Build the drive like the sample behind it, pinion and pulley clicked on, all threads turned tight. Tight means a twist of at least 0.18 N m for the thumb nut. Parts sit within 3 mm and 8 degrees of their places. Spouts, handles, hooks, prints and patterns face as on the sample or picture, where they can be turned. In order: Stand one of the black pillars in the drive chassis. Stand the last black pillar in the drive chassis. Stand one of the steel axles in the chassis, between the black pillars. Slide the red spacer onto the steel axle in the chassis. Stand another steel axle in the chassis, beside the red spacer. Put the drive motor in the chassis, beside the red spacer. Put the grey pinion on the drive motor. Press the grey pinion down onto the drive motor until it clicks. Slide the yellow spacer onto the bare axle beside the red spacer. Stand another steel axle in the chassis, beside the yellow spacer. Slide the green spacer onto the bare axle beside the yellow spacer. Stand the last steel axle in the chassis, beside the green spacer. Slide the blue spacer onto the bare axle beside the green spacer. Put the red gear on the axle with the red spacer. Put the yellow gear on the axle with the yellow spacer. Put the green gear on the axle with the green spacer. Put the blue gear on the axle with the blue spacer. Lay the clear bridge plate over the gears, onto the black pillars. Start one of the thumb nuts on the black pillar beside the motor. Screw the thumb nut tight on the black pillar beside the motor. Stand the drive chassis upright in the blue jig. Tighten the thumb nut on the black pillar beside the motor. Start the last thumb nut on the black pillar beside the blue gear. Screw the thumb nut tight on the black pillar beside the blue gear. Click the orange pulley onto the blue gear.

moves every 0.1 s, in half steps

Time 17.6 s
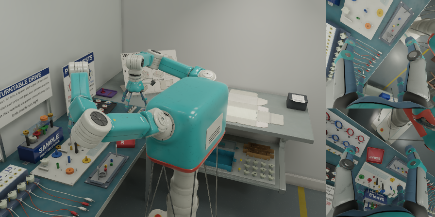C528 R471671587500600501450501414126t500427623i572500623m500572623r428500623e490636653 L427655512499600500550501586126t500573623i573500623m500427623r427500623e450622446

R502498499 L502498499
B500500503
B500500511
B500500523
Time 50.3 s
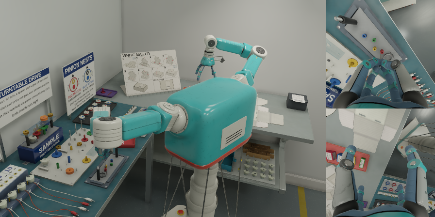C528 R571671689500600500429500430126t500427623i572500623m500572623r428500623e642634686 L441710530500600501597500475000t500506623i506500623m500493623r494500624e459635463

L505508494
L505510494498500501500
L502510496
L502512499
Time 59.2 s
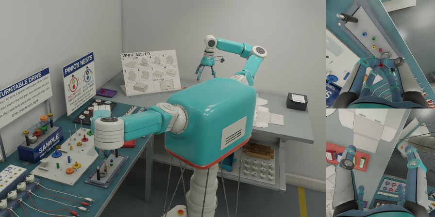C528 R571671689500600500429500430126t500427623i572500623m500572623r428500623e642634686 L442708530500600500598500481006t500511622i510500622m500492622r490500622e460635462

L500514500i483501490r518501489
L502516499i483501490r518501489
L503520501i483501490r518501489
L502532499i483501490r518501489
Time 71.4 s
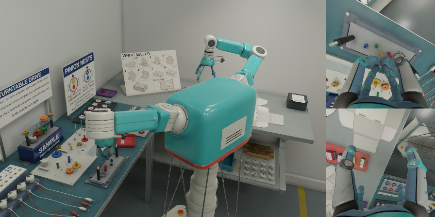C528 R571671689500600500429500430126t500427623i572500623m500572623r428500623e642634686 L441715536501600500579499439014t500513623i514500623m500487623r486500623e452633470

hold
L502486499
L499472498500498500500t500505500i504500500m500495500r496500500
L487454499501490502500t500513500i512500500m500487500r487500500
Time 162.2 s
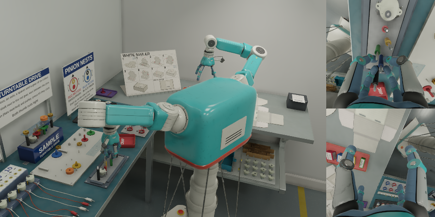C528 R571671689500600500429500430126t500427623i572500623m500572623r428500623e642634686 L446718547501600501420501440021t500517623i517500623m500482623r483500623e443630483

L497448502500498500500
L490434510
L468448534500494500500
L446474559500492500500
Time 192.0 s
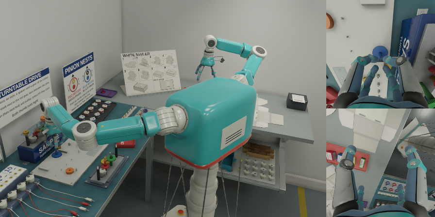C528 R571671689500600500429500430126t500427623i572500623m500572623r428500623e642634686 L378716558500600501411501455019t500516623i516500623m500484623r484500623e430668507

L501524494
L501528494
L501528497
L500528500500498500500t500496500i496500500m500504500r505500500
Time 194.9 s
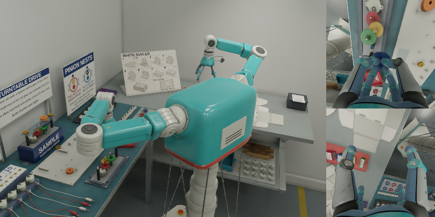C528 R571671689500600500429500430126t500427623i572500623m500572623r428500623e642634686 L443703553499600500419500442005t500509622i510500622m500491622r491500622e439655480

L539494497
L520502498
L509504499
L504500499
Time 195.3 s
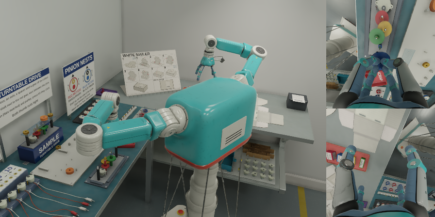C528 R571671689500600500429500430126t500427623i572500623m500572623r428500623e642634686 L447703553500600500419500441005t500509622i510500622m500491622r491500622e439655481

hold
L502498499
Lr521500487
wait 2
L499502491
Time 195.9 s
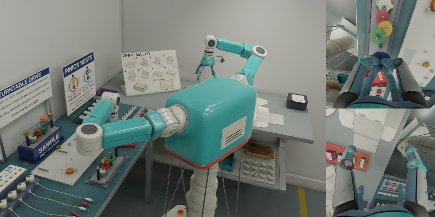C528 R571671689500600500429500430126t500427623i572500623m500572623r428500623e642634686 L447703553500600500419500441005t500509622i510500622m500491622r491500622e439655481

L498508482501500502500
L499514477503500501500e521478471
L497516475503500501500e522476472
L498514482
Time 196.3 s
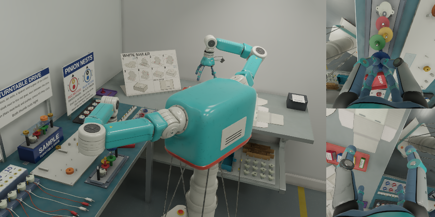C528 R571671689500600500429500430126t500427623i572500623m500572623r428500623e642635686 L447707548500600501419500441005t500509622i510500622m500491622r491500622e443651475

L498510489
L501512494
L502512499
L503516501
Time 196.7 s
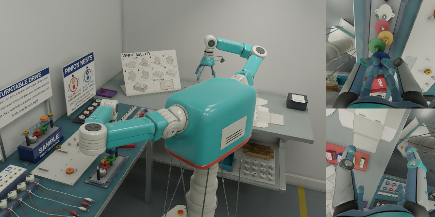C528 R571671689500600500429500430126t500427623i572500623m500572623r428500623e642634686 L446710547500600501419500441005t500509622i510500622m500491622r491500622e444650474

L501520502
L500518500
L500512500t500489494i483500490m500516491r516500490
Lt500496498i494500497m500506497r506500497
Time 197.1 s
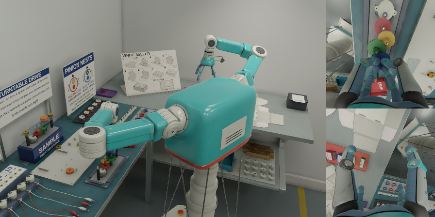C528 R571671689500600500429500430126t500427623i572500623m500572623r428500623e642634686 L446714547500600501419500441006t500509622i510500622m500490622r491500622e443654474

Lt500501500i501500500m500499500r499500500
Lt500502500i502500500m500498500r498500500
Lt500503500i503500500m500497500r497500500
Lt500504500i504500500m500496500r496500500
Lt500505500i505500500m500495500r493500500
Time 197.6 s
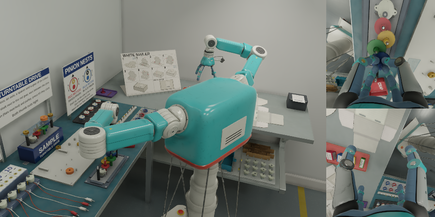C528 R571671689500600500429500430126t500427623i572500623m500572623r428500623e642634686 L446714547499600501419500441013t500513622i513500622m500487622r488500623e443654475

Li504500501
Lt500503501i503500501m500497501
Lm500498501
hold
Lt500501500i501500500
Lm500499500
hold
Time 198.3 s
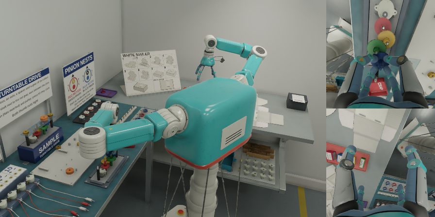C528 R571671689500600500429500430126t500427623i572500623m500572623r428500623e642634686 L446714547499600501419500441022t500518623i518500623m500482623r482500623e443654475

hold
L501488497
L500474500t500505500i505500500m500495500r496500500
L499450503t500513500i513500500m500487500r487500500
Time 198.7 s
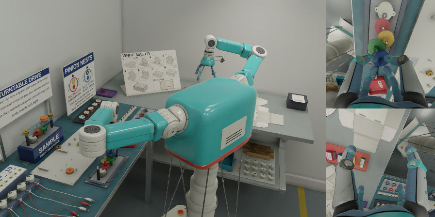C528 R571671689500600500429500430126t500427623i572500623m500572623r428500623e642634686 L446710547499600501419500441027t500521623i520500623m500480623r480500623e443652474

L494436509500502500500t500520500i521500500m500479500r479500500
L477454538500504500500t500520500i521500500m500479500r479500500
L463484567500508500500t500513500r485500500
L453508583500510500500
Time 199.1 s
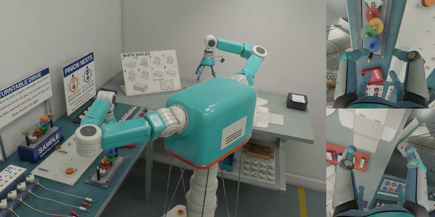C528 R571671689500600500429500430126t500427623i572500623m500572623r428500623e642634686 L441703557500600501417500445069t500541623i541500623m500459623r459500623e438658482

L452518586500510500500
L456524584500510500500e469538589
L455528579498510501500e476520577
L456532574498510501500
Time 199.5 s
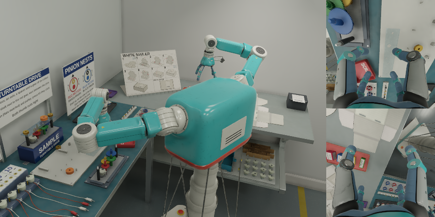C528 R571671689500600500429500430126t500427623i572500623m500572623r428500623e642634686 L431709575500600500413500451072t500542623i542500623m500457623r457500623e431667501

L464538564500508500500
L478544542501506502500
L489544520501504502500
L496534505
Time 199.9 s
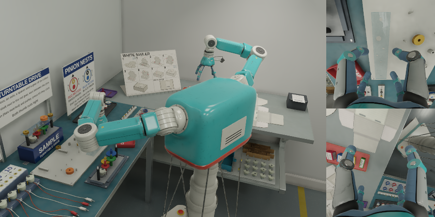C528 R571671689500600500429500430126t500427623i572500623m500572623r428500623e642634686 L426718583500600500411500455072t500542623i542500623m500457623r457500623e430673511

L500520500
L502508499
L502502499
hold
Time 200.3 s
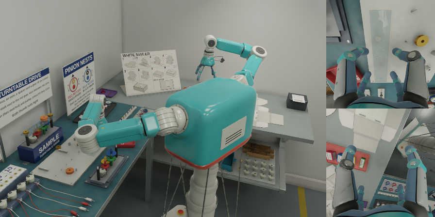C528 R571671689500600500429500430126t500427623i572500623m500572623r428500623e642634686 L426721583500600500411500455072t500542623i542500623m500457623r457500623e430675511

hold
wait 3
L501506497
L501518497
L499524498
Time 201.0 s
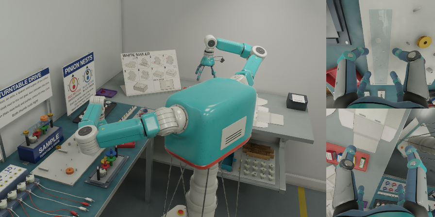C528 R571671689500600500429500430126t500427623i572500623m500572623r428500623e642635686 L426723583500600500411500455072t500542623i542500623m500457623r457500623e431676511

L499524498502500499500
L501520497
L502514499
hold
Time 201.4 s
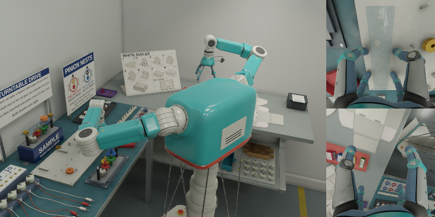C528 R571671689500600500429500430126t500427623i572500623m500572623r428500623e642635686 L426728583501600501411501455072t500542623i543500623m500457623r457500623e431678510

hold
Lt500496500i496500500m500504500r504500500
Lt500492500i492500500m500508500r508500500
Lt500495499i493500499m500507499
Lt500489498i484500497m500516497r516500497
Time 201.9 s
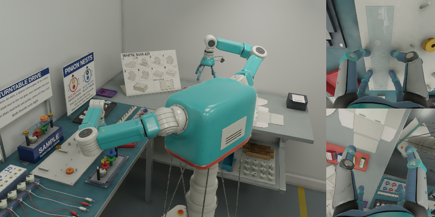C528 R571671689500600500429500430126t500427623i572500623m500572623r428500623e642635686 L426728583501600501411501455059t500536623i537500623m500464623r463500623e431678510

Lt500485496i479500494m500521494r521500494
Lt500492499i488500498m500511498r511500498
Lt500494498i489500497m500511497r512500497
Lt500493498i487500497m500513497r514500497
Lt500492498i486500496m500514496r515500496
Lt500491498i485500496m500516496r516500496
Lt500490497i483500495m500517495r518500495
Lt500489497i482500495m500518495r519500494
L499490498t500488496i481500493m500520493r520500493
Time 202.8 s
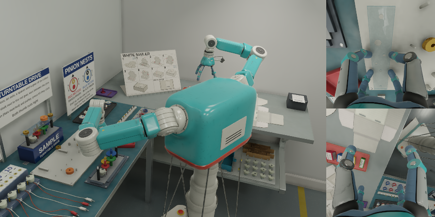C528 R571671689500600500429500430126t500427623i572500623m500572623r428500623e642634686 L426727583501600501411501455052t500532622i533500622m500466623r466500623e431678510

L499478498t500487496i479500493m500521493r522500492
L500466500
L502460499
L502460499500506500500
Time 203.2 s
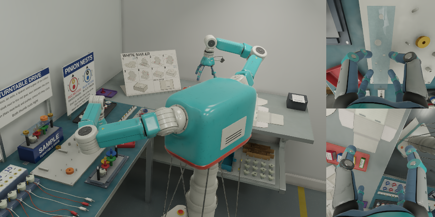C528 R571671689500600500429500430126t500427623i572500623m500572623r428500623e642635686 L426721583501600501411501455052t500532622i533500622m500466623r466500623e431675510

L502462499500516500500
L504464492500530500500
L506466484500540500500
L509470474500550500500
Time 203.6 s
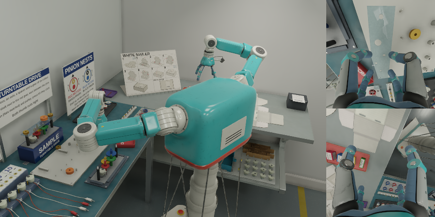C528 R571671689500600500429500430126t500427623i572500623m500572623r428500623e642635686 L427714581501600501403501478052t500532622i533500622m500466623r466500623e430671509

L513472469500558500500
L514474464500564500500
L516478463500568500500
L517480461500568500500
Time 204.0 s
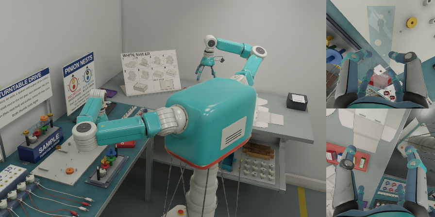C528 R571671689500600500429500430126t500427623i572500623m500572623r428500623e642635686 L430709573500600501403500525052t500532622i533500622m500466623r466500623e431666502

L516482463500568500500
L516484463500568500500
L514484464500570500500
L516484463500570500500
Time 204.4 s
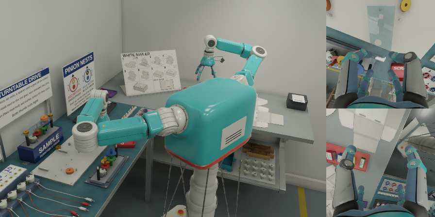C528 R571671689500600500429500430126t500427623i572500623m500572623r428500623e642635686 L433706565500600501428500570052t500532622i533500622m500466623r466500623e433661494

L514484464500568500500
L514484464499568498500
L515484465499570498500
L515484465500570500500
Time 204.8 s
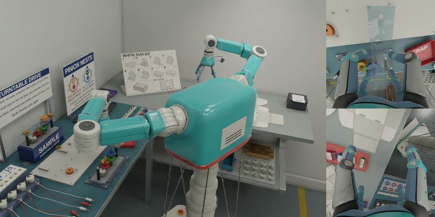C528 R571671689500600500429500430126t500427623i572500623m500572623r428500623e642635686 L436704558500600500471500596052t500532622i533500622m500466623r466500623e436655486

L514484464500568500500
L514484464500568500500
L514484464500570500500
L516484463500570500500
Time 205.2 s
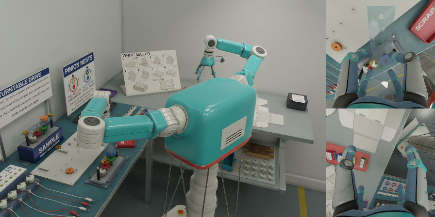C528 R571671689500600500429500430126t500427623i572500623m500572623r428500623e642635686 L438701550500600500522500598052t500532622i533500622m500466623r466500623e441646478

L514484461500570500500
L515484458500570500500
L517484457500568500500
L518490456500568500500
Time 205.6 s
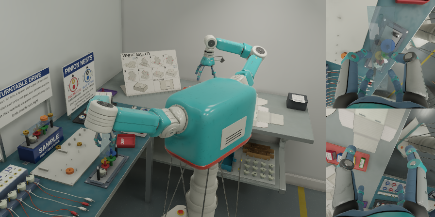C528 R571671689500600500429500430126t500427623i572500623m500572623r428500623e642635686 L442698541499600500567500575052t500532622i533500622m500466623r466500623e453627473

L517500457499564498500
L512514468500552500500
L508526483500538500500
L503528493500522500500
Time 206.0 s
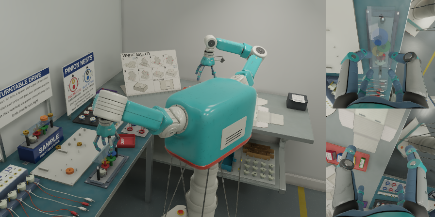C528 R571671689500600500429500430126t500427623i572500623m500572623r428500623e642635686 L444702536499600500588501547052t500532622i533500622m500466623r466500623e461616473

L501522497
L502510499
L502502499
hold
hold
